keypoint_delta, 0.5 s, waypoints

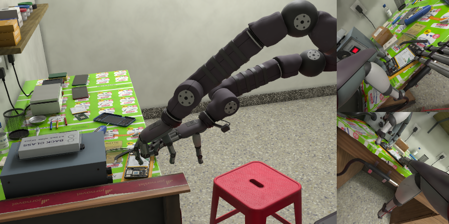R 11 707 1184, -25 97 -6, -94 -26 -21, 114, tips 15 -25 137, 27 159 110, 4 168 119, -18 161 111, -42 136 96. L -73 634 1063, 0 100 0, 100 0 -4, 54, tips 15 6 139, 15 -90 141, 7 -35 80, -9 -32 70, -22 -32 62. Camera 1433, -2 40 91, 100 6 0

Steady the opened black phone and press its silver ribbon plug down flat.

R500502500505499501504503501t500500500i500500500m499488511r500500500l500500500 L500513501497501501506501498i500500500m500500500r500501500l501500500
